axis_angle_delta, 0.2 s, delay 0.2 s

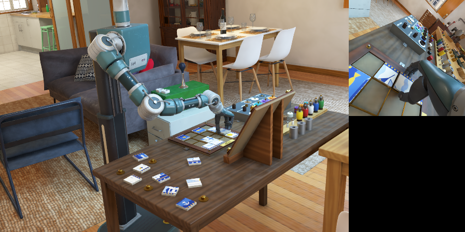R 430 253 813, 0 -1 -100, 21 98 -1, 50, tips 15 14 124, 24 79 125, 6 79 125, -10 43 56, -22 42 51. Base. Camera 1354 -1438 1605, -55 76 -34, 82 56 -7

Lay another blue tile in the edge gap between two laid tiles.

position: 0.0 0.0 -0.1; rotation: 0.04 0.13 -0.99 0.5; gripper: 5.2; thumb: 0.0 -0.1 0.0; index: 0.0 0.1 0.0; middle: 0.0 0.1 0.0; ring: 0.0 0.0 0.0; little: 0.0 0.0 0.0
base: 0.0 0.0 0.0
